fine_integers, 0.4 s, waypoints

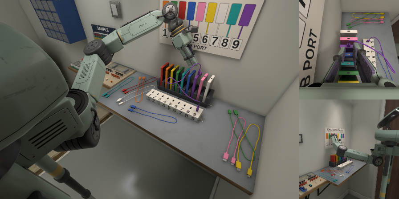R 789 -116 217, 1 -61 -79, -100 -1 0, 21. Base. Camera 168 -330 534, 58 47 -66, 60 -80 -4
78926,-11572,21727,18543,-18371,6358,2077,0,0,0

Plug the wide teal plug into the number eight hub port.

76418,-7948,25432,17818,-21313,4050,2077,-5,-2,-1
